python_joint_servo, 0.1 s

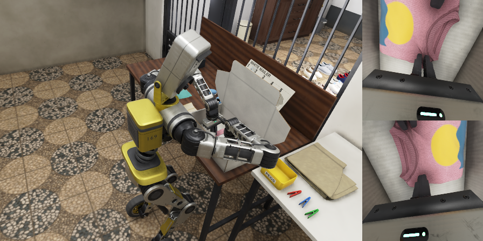R joints 86 38 -106 119 69 -66 -7, 383 -85 806, 16 16 -97, 98 3 17, 0. L joints 92 25 -112 115 71 -62 7, 379 30 806, 18 -15 -97, -98 -4 -17, 7. Torso joints 354. Base. Camera -388 -808 1824, 41 65 -64, 88 -47 8
right.servo_j([1.497, 0.670, -1.844, 2.078, 1.203, -1.144, -0.123])
right.gripper.move(0.000)
left.servo_j([1.608, 0.438, -1.959, 2.010, 1.233, -1.078, 0.124])
left.gripper.move(0.007)
torso.move(0.354)
base.move(0.000, 0.000, 0.000)

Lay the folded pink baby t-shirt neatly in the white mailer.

right.servo_j([1.498, 0.671, -1.817, 2.057, 1.268, -1.161, -0.164])
left.servo_j([1.629, 0.436, -1.956, 1.990, 1.309, -1.072, 0.081])
left.gripper.move(0.008)
torso.move(0.356)
